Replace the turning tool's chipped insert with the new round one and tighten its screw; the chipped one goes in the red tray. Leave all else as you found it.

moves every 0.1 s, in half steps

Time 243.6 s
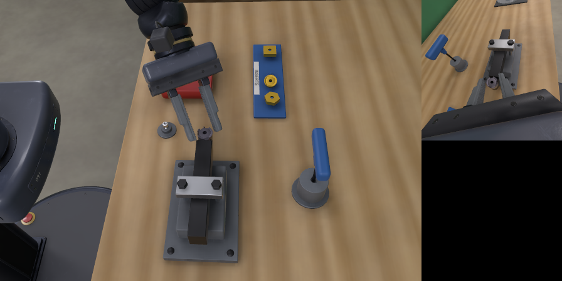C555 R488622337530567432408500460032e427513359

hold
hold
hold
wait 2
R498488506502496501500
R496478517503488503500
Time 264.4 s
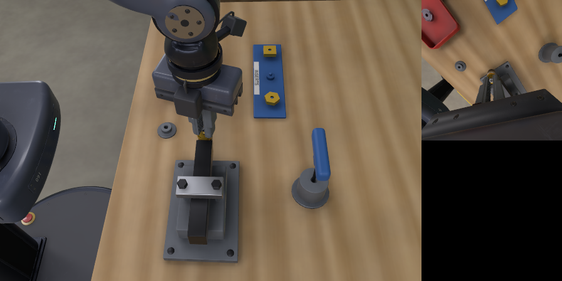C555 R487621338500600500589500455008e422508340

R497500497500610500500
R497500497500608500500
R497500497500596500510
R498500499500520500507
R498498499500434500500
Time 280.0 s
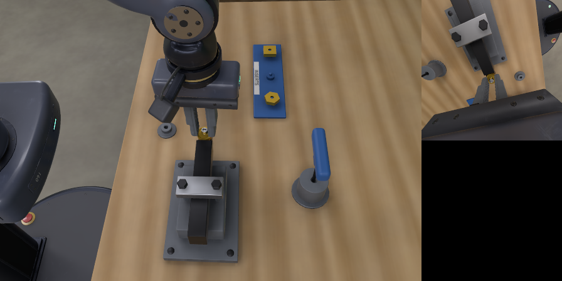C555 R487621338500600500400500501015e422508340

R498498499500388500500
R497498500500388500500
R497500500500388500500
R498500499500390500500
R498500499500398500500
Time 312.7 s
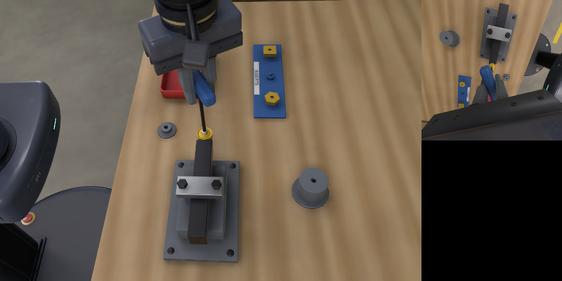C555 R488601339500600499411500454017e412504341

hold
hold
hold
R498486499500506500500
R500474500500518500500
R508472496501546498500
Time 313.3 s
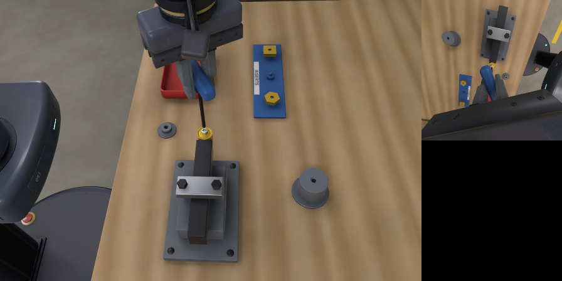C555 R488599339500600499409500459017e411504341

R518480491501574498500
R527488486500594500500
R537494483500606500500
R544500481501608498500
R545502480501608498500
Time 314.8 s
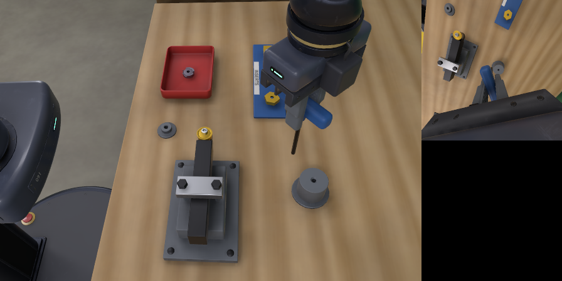C555 R522599324499600500585501553017e439519334

R542530480501604498500
R538542482500592497500
R526550487498564499500
R513552493500534500500
R503552497501514498500
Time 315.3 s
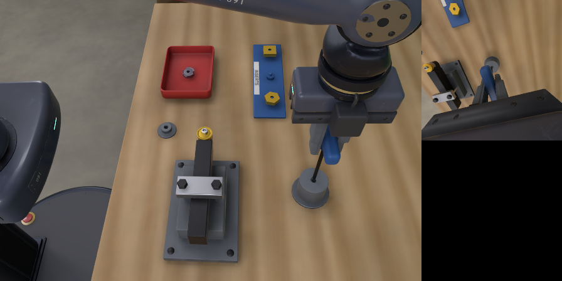C555 R529612321499600500600501495017e449528332

R498548499
R497542500
R500534500500500500513
R498518499
hold
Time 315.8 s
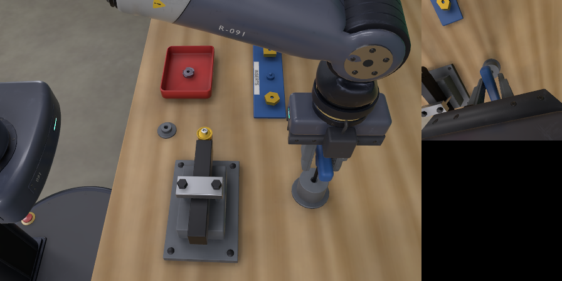C555 R529621321499600500600501494030e451531331

hold
hold
hold
R497480500
R500458500498500499540
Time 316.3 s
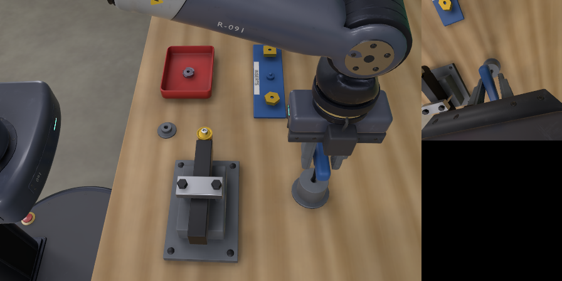C555 R529618321500600500600500494031e451530331

R500434500499500494500
R497422500499500492500
R490420500498500480500
R480434502496500471500
R468452505495502465500
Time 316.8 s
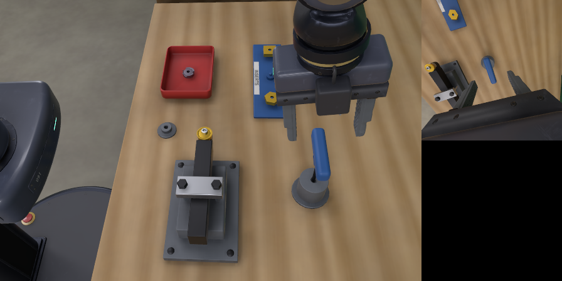C555 R527600321517598497598482494070e439519333

R459468506495500465500
R454478506495500465500
R452482505495500465500
R451482506495500465500
R449482505495500465500
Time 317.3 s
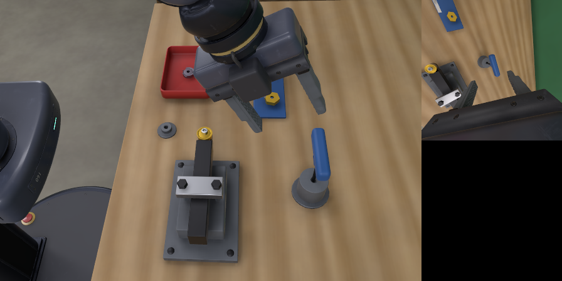C555 R514594323549587493587451496070e414505337

R451484506495500468500
R457486506496500471500
R469490503498500477500
R480494502499500486500
R490496500
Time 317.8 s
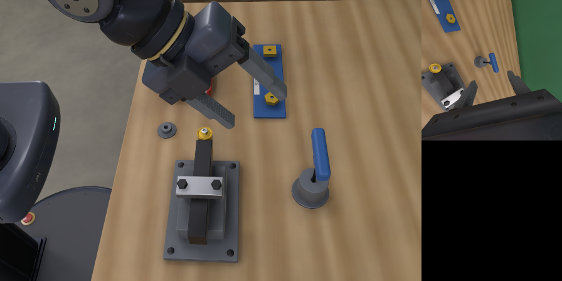C555 R506592324566574490574433497070e398501339

hold
R500500500500500500500
hold
hold
hold
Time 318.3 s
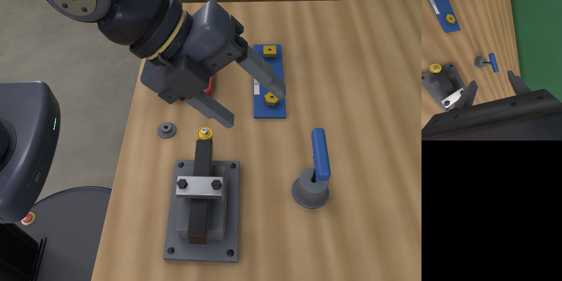C555 R506592324566574490574433497070e397501339

hold
hold
hold
hold
hold
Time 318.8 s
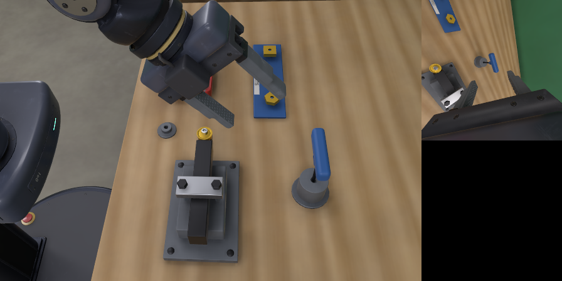C555 R506592324566574490574433497070e397501339

done
